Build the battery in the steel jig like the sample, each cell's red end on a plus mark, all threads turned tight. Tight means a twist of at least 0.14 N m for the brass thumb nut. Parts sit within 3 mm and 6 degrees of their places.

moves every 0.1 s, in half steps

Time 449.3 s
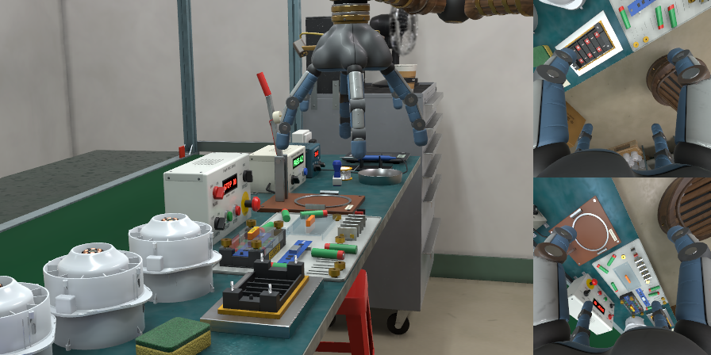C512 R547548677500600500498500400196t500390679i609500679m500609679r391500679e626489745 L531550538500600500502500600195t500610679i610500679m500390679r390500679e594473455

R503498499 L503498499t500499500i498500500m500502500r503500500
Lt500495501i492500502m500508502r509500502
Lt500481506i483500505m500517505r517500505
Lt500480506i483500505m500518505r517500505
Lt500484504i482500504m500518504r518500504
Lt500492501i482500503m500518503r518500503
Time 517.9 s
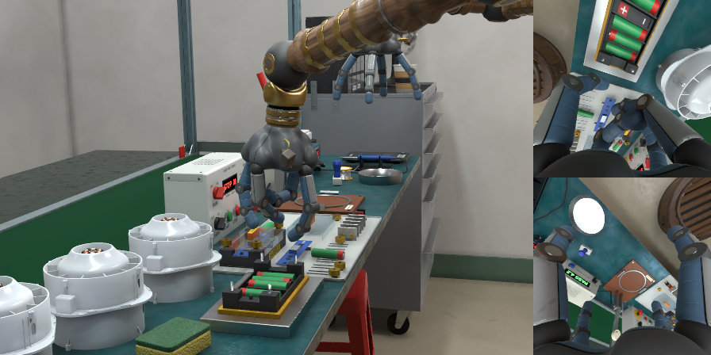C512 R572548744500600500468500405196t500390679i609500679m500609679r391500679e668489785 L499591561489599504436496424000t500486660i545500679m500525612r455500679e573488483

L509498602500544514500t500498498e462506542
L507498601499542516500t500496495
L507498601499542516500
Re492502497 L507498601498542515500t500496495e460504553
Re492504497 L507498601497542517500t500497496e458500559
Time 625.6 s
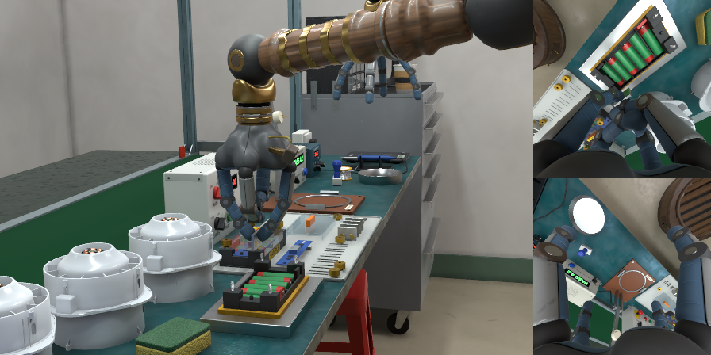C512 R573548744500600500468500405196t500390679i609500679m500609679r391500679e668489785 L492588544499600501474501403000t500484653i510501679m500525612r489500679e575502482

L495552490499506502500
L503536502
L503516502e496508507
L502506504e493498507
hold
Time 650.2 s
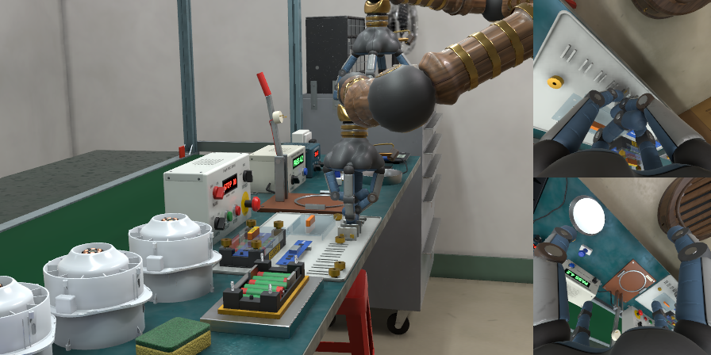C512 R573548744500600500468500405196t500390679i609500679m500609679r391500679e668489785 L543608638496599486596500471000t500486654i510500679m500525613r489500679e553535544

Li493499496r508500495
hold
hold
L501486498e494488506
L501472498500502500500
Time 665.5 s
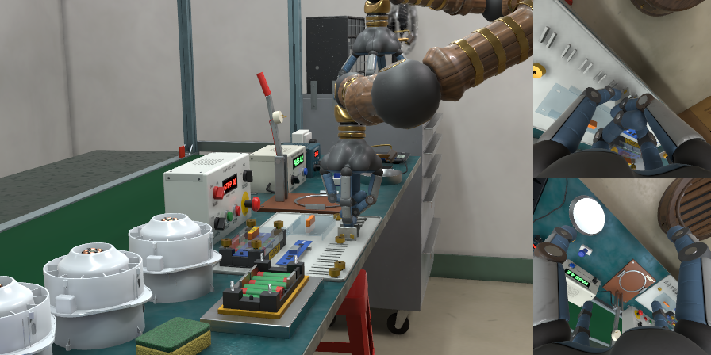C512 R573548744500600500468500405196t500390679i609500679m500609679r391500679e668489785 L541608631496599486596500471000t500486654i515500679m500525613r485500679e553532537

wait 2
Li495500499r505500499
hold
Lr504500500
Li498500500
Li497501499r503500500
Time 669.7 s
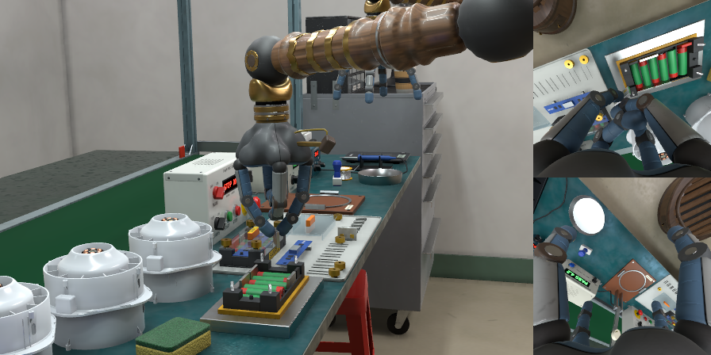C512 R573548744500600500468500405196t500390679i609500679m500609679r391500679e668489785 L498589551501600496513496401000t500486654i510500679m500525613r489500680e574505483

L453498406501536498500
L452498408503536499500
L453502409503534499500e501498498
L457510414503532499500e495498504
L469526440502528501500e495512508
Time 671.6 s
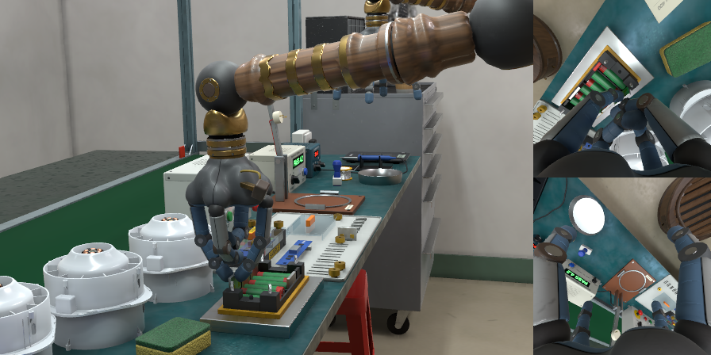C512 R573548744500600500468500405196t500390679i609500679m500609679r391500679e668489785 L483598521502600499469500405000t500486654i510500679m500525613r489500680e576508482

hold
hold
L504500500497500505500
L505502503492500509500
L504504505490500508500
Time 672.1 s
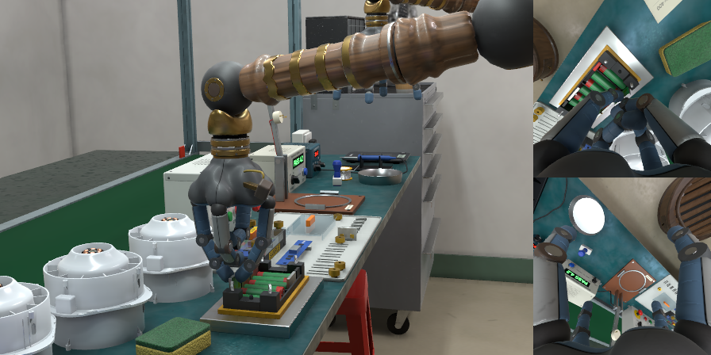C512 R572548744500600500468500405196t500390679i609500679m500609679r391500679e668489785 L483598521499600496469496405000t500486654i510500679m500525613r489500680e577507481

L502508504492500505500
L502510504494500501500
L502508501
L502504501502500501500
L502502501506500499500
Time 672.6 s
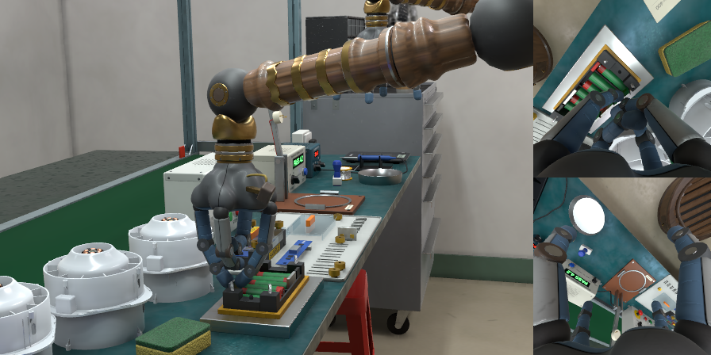C512 R572548744500600500468500405196t500390679i609500679m500609679r391500679e668489785 L483601522497600492470492405000t500486654i509500679m500525613r489500680e577508482

L501500498509500496500
L500502496514500497500
L500508496
L503508499503500499500
hold
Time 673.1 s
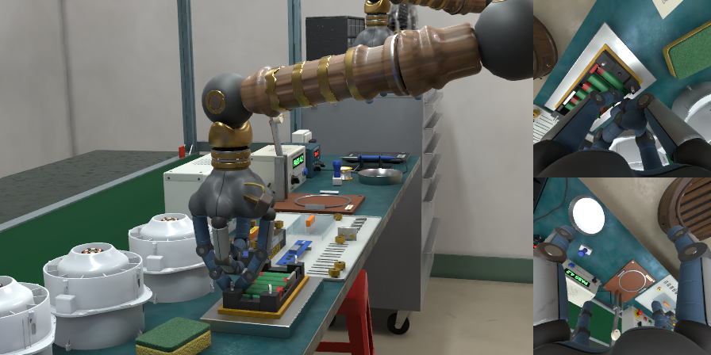C512 R573548744500600500468500405196t500390679i609500679m500609679r391500679e668489785 L483602521500600500469500405000t500486654i509501679m500525613r489501680e578511481

L502500501i501499499r503499497
Li502498499r502498497
Li502497499r503498497
Li505498500r497498499
Li506499500r495500500
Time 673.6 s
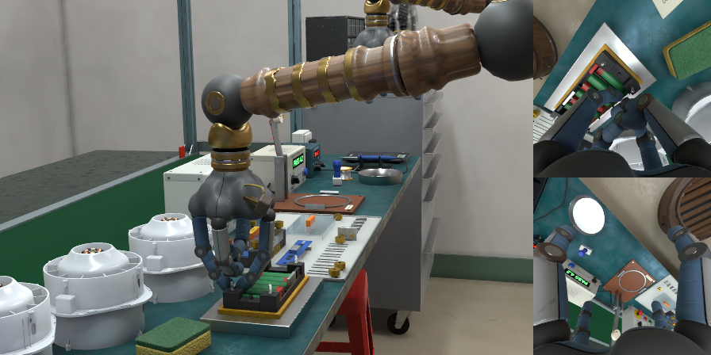C512 R572548744500600500468500405196t500390679i609500679m500609679r391500679e668489785 L483603521500600500469500405000t500486654i512500678m500525613r489499678e578511481

Li506500502r492501502
Lr497502502
Li500501502r501501501
Li495501500
Li493501499
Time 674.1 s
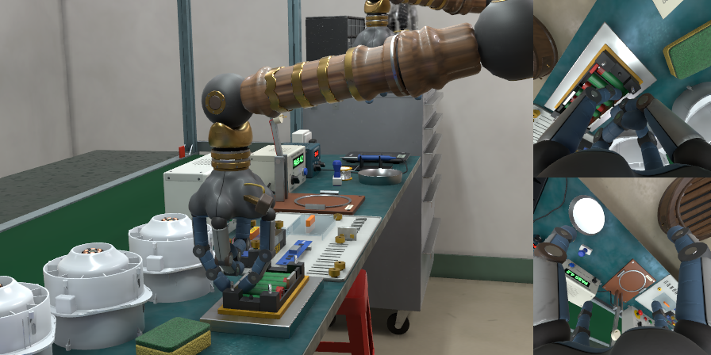C512 R573548744500600500468500405196t500390679i609500679m500609679r391500679e668489785 L483603521500600500469500405000t500486654i515501679m500525613r484500680e578511481

Li493500498
Li494500498r501500500
Li497499499
Li500499499
Li503499500
Li507499501
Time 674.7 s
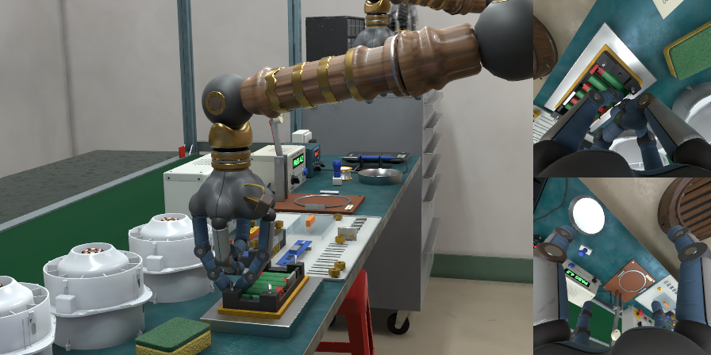C512 R573548744500600500468500405196t500390679i609500679m500609679r391500679e668489785 L483603521500600500469500405000t500486654i510501678m500525613r486500680e578511481

L502496501i507499501
L502484501i508499502e493488503
L505468503500498500500i505500502e493480500
L515450521500488500500i500500501e498478496
L527442543500478500500i497500499e498478496
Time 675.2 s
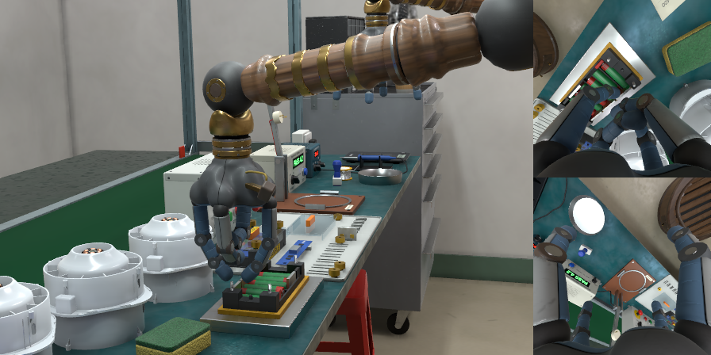C512 R572548744500600500468500405196t500390679i609500679m500609679r391500679e668489785 L484597523499600500473500404000t500486654i519500680m500525613r486500680e578507480

L538460564500470500500i496500499e498486499
L546486581501464498500r499500499e493502507
L550498589501464498500e490512512
L550500589501464498500e488516516
L550500589501464498500e487518518
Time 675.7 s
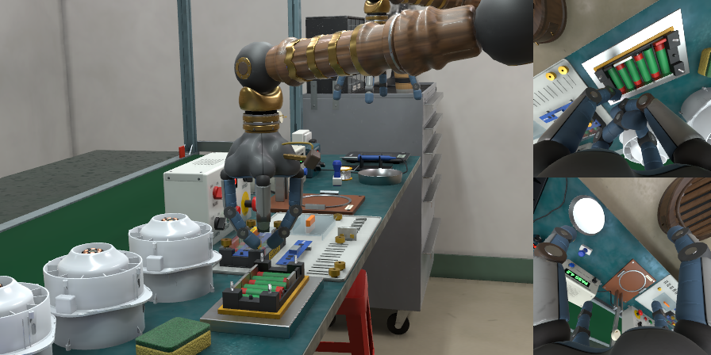C512 R572548744500600500468500405196t500390679i609500679m500609679r391500679e668489785 L496591545499600499506500400000t500486654i515500679m500525613r485500679e578507481

L550498589501464498500e482516522
L550498586501462498500e480516525
L550498586501462498500e477518528
L550498589501464498500e474520533
L550500589500464500500e475524536
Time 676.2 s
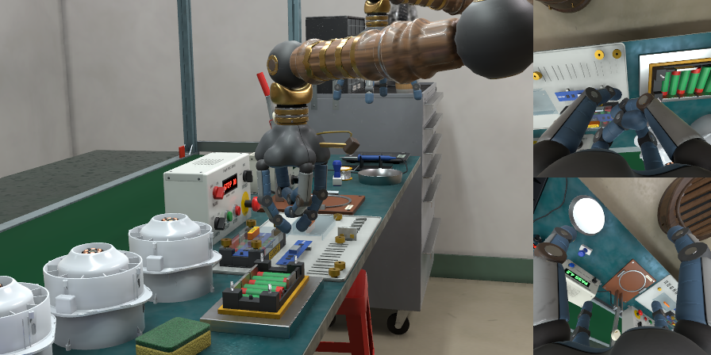C512 R573548744500600500468500405196t500390679i609500679m500609679r391500679e668489785 L509591570500600500541500409000t500486654i515500679m500525613r485500679e573511487

L549498588500464500500e472522541
L550498586501464498500e469520545
L550500586501464498500e470524547
L549498588502462501500e471530553
L549498588502462501500e471528557
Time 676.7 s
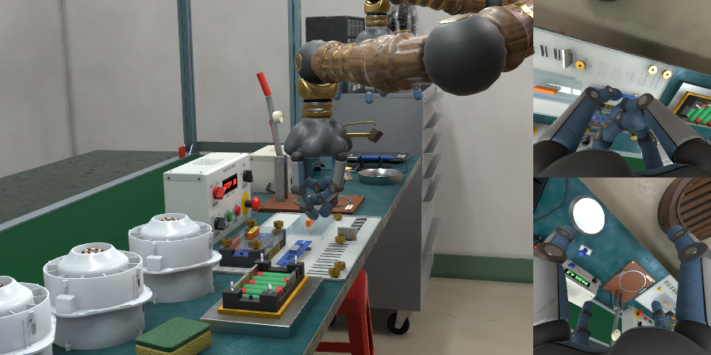C512 R573548744500600500468500405196t500390679i609500679m500609679r391500679e668489785 L523591594500600499570500429000t500486654i515500679m500525613r485500679e565518499

L550500586501464498500e470528562
L550500586501464498500e470526566
L548504585500464500500e473530568
L543522574500464500500e481536564
L537542561503468499500e492542554
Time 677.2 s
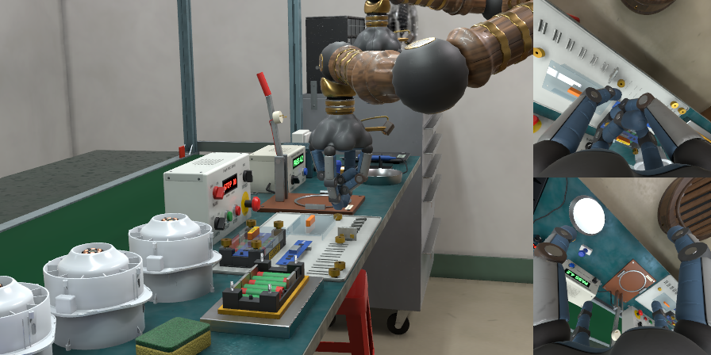C512 R573548744500600500468500405196t500390679i609500679m500609679r391500679e668489785 L535594618500600499591500458000t500486654i515500679m500525613r485500679e558525517

L523546536503476499500
L510542511502484501500
L503526499
L501510498
hold
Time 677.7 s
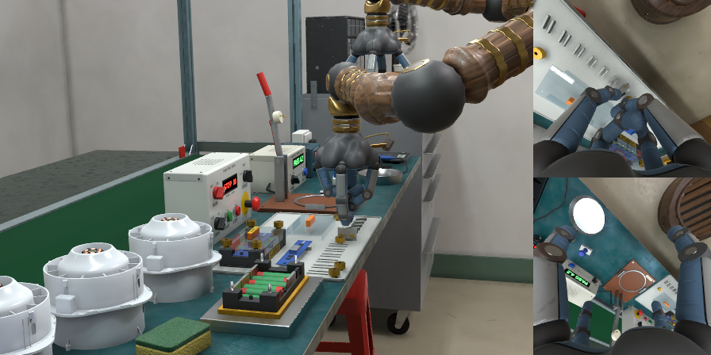C512 R573548744500600500468500405196t500390679i609500679m500609679r391500679e668489785 L538603623500600500595500470000t500486654i515500679m500525613r485500679e559532521

hold
hold
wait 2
L500500496
L502500494
hold
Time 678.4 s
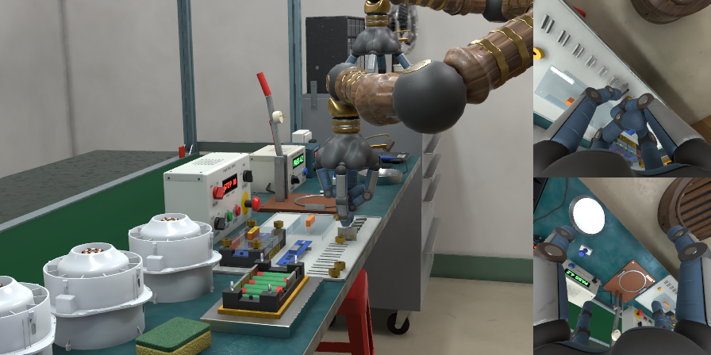C512 R573548744500600500468500405196t500390679i609500679m500609679r391500679e668489785 L538603623500600500595500470000t500486654i515500679m500525613r485500679e559533520

hold
hold
L501506498
L501512498500498500500
L503514499
L503512499
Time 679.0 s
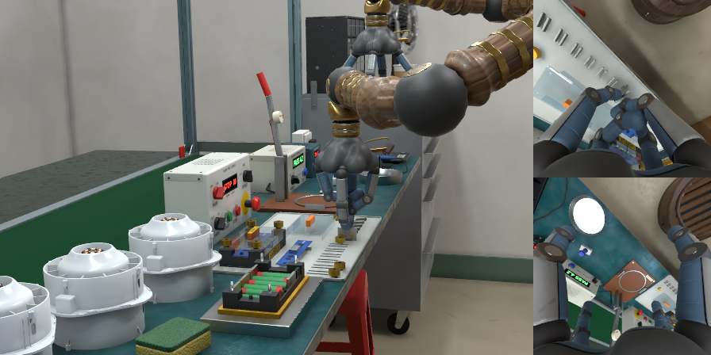C512 R573548744500600500468500405196t500390679i609500679m500609679r391500679e668489785 L538606623500600500596500471000t500486654i515500679m500525613r485500679e559534520

L501510498
L501510498
L501508498
hold
hold
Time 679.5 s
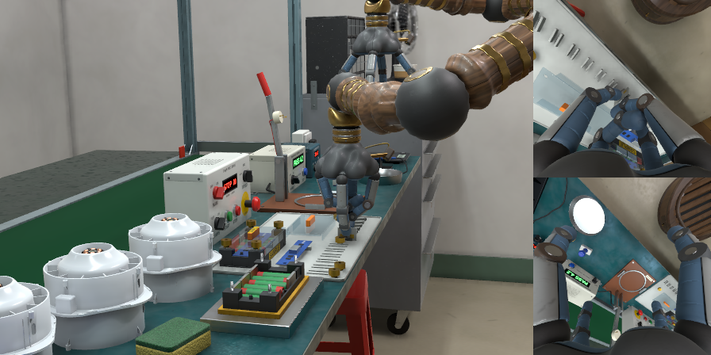C512 R573548744500600500468500405196t500390679i609500679m500609679r391500679e668489785 L538608623500600500596500471000t500486654i515500679m500525613r485500679e560535521

hold
Li495500499r506500499
hold
Lr505500500
L501500498
Li496500499r503499500
Li495500499
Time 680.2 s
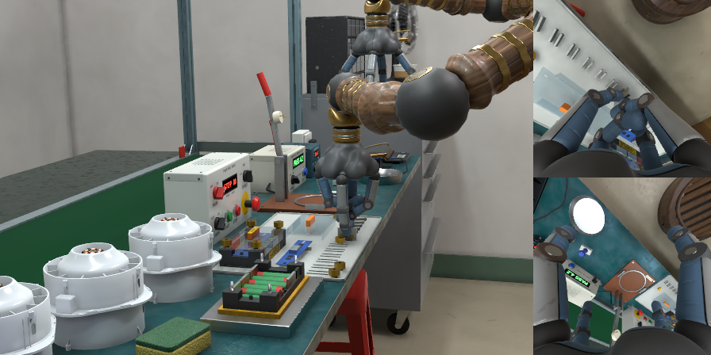C512 R573548744500600500468500405196t500390679i609500679m500609679r391500679e668489785 L538608623500600500596500471000t500486654i511500679m500525613r489500680e560535521

Li493499499r504499499
Li493499498r505499497
Li493499497r506499496
Li495500496
hold
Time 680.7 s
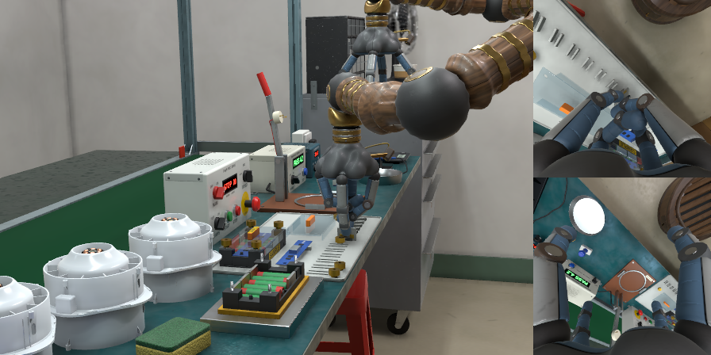C512 R573548744500600500468500405196t500390679i609500679m500609679r391500679e668489785 L538608623500600500596500471000t500486654i509499680m500525613r489499680e560535521

hold
L501486498
L502472497500502500500
L500456493500508500500e488470497
L499444490500514500500
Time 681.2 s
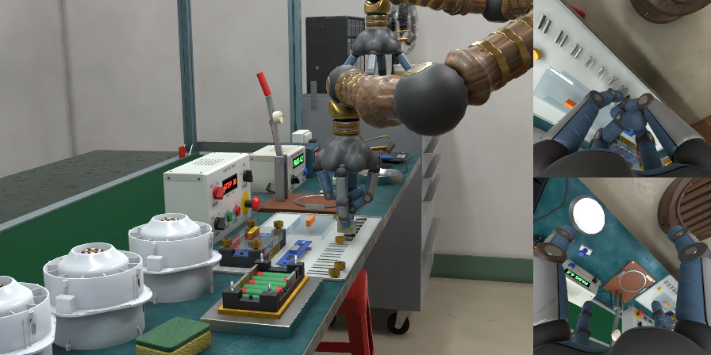C512 R573548744500600500468500405196t500390679i609500679m500609679r391500679e668489785 L538604623500600500595500469000t500486654i510499679m500525613r489499679e559532520

L498452489500514500500
L496466488500512500500
L498482492500508500500
hold
L501500498
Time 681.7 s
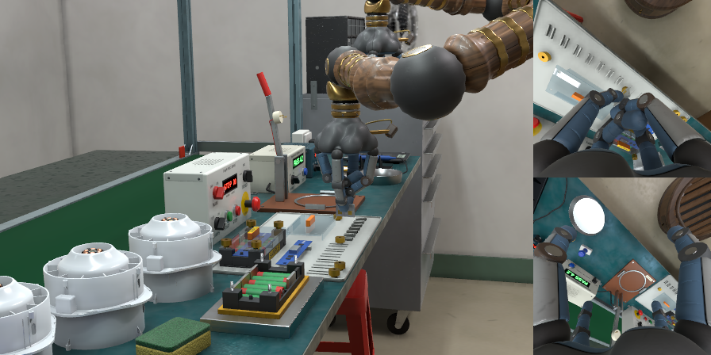C512 R573548744500600500468500405196t500390679i609500679m500609679r391500679e668489785 L537595620500600500591500459000t500486654i510499679m500525613r489499679e558527518

hold
L502498497
L499490490500504500500
L495480478500512500500
L486474455500520500500
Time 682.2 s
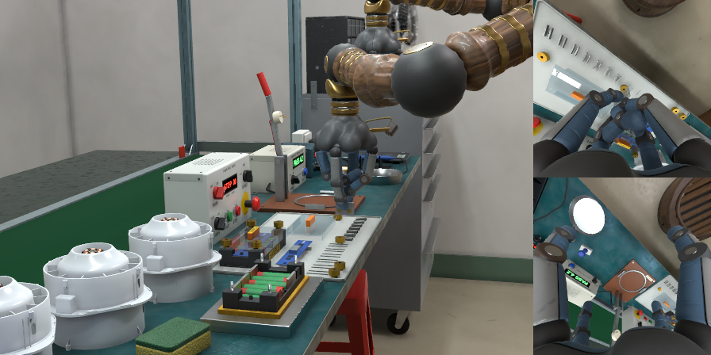C512 R573548744500600500468500405196t500390679i609500679m500609679r391500679e668489785 L537593618500600500590500456000t500486654i510499679m500525613r489499679e558525516

L478474434500528500500e514468447
L473484419500534500500e521464437
L470494413500534500500
L470498413500534500500
L470500413500534500500
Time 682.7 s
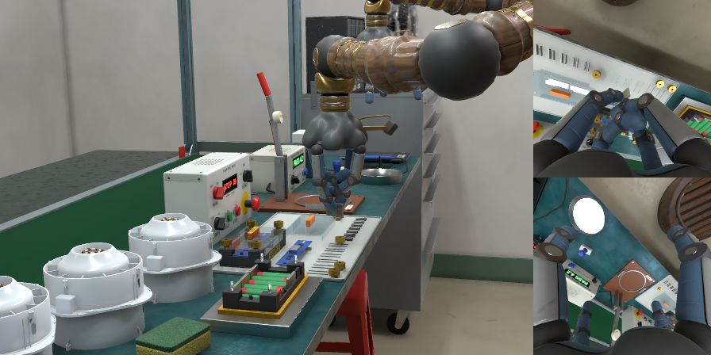C512 R573548744500600500468500405196t500390679i609500679m500609679r391500679e668489785 L529589597499600500572501430000t500486654i510499679m500525613r489499679e565518498

L470500413498534499500e531474447
L470498413498534499500e531472451
L472498414499536502500e534478453
L472498414499536502500e536482454
L471498415500534500500e532480461
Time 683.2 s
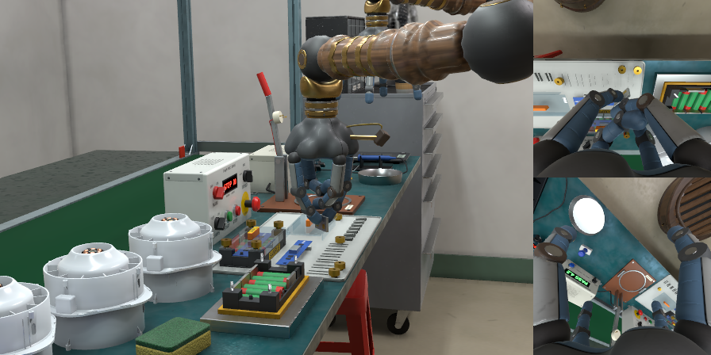C512 R573548744500600500468500405196t500390679i609500679m500609679r391500679e668489785 L521589572499600500544501410000t500486654i510499679m500525613r489499679e576512483

L471498415500534500500e529476466
L470498413499534502500
L472498414499534502500
L471498415499536502500
L469498414499536502500e524482477
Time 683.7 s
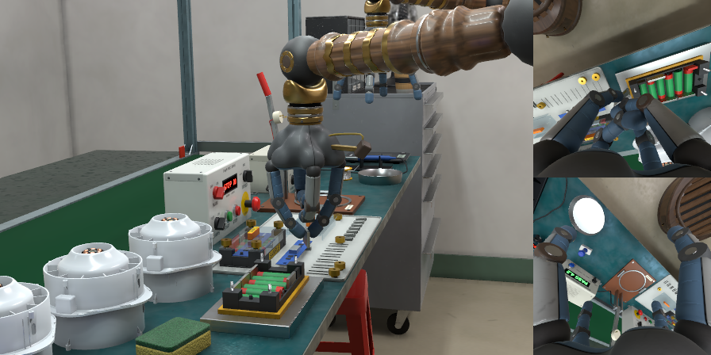C512 R573548744500600500468500405196t500390679i609500679m500609679r391500679e668489785 L512589548499600501512501401000t500486654i510499679m500525613r489499679e586507474

L472498414499534502500e518482483
L473500415499534502500e517484485
L472504416499534502500
L474512422499534502500
L482528446499528502500
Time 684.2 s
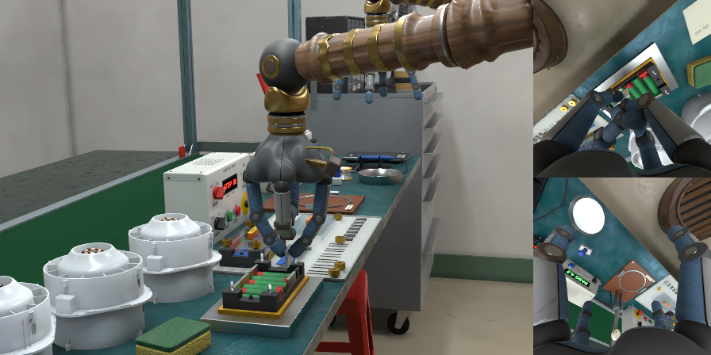C512 R573548744500600500468500405196t500390679i609500679m500609679r391500679e668489785 L504591524499600501478501402000t500486654i510499679m500525613r489499679e592504469

L490540470497522501500
L498530489
L501514498499504502500
L503506499
hold
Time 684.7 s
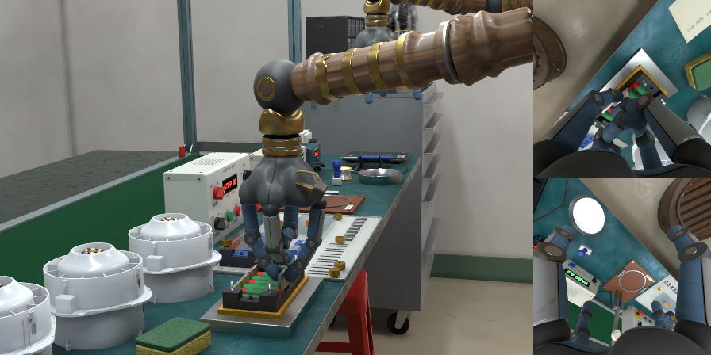C512 R572548744500600500468500405196t500390679i609500679m500609679r391500679e668489785 L502598520499600500468500405000t500486654i510499679m500525613r489499679e592507469

hold
hold
hold
L502498504
hold
L502496504
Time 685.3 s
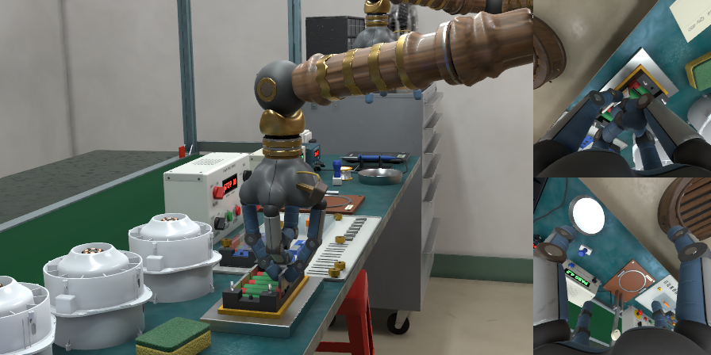C512 R573548744500600500468500405196t500390679i609500679m500609679r391500679e668489785 L502598520499600500468500405000t500486654i510499679m500525613r489499679e592507469

hold
hold
hold
L502500501494498501500
L502502501488494500500
L502504504487496501500e477490514
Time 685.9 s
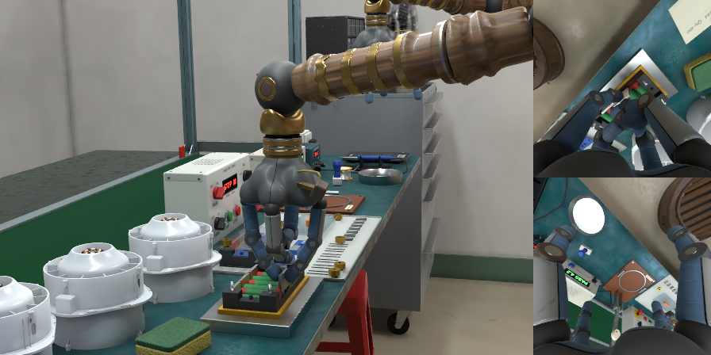C512 R573548744500600500468500405196t500390679i609500679m500609679r391500679e668489785 L502599520499600497469497405000t500486654i510499679m500525613r489499679e590506470

L502506504491500504500
L503508502
L504508500
L503504499
L503502499504500498500
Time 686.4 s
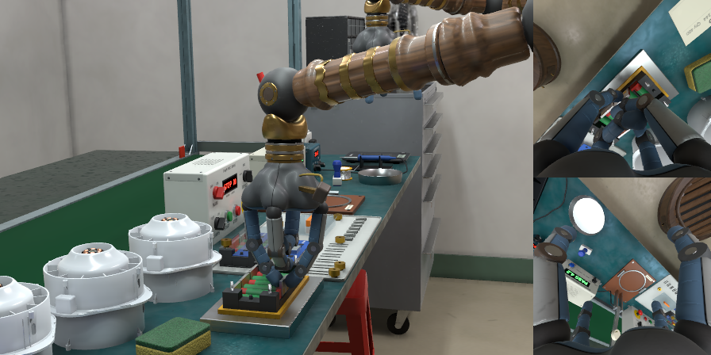C512 R573548744500600500468500405196t500390679i609500679m500609679r391500679e668489785 L502601521497600492470492405000t500486654i510499679m500525613r489499679e589506471

L501502498509500496500
L500504496514500497500
L500506496511500498500
L501506498
Li500501499r501501499
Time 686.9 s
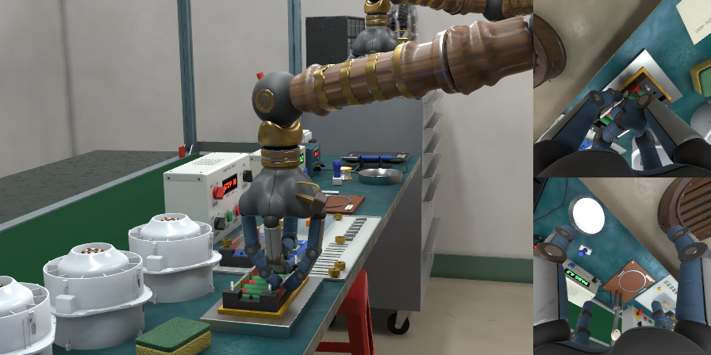C512 R573548744500600500468500405196t500390679i609500679m500609679r391500679e668489785 L502602520500600500470500405000t500486654i510499679m500525613r490499679e591509470

Li499501499r501502500
Li498502498r501503500
Li496502497r501503500
Li505501500r493502501
Li507500501
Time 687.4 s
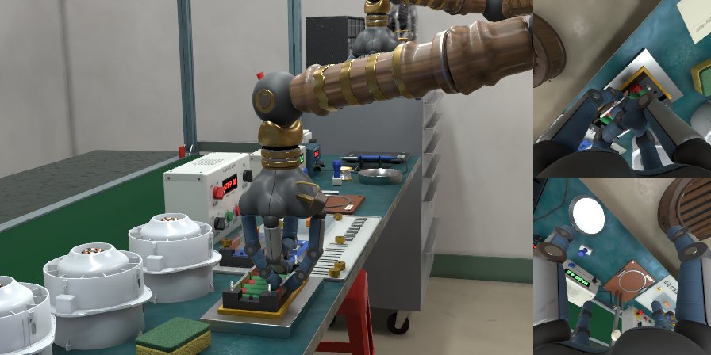C512 R573548744500600500468500405196t500390679i609500679m500609679r391500679e668489785 L502602521500600500470500405000t500486654i512501679m500525613r490500679e591509470

Li507499501r493501501
Lr493500501
Li500499501r493500501
Li499500500r493500500
Li498500500r493500500
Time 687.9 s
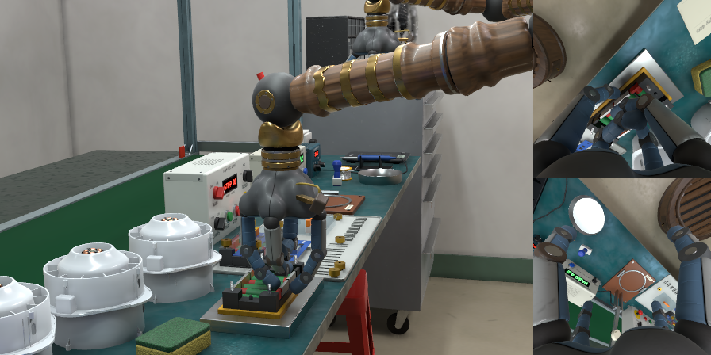C512 R573548744500600500468500405196t500390679i609500679m500609679r391500679e668489785 L502603520500600500470500405000t500486654i518500680m500525613r484500677e591510470

Lr491500501
Lr490500504
hold
Lr499500502
Lr505501501
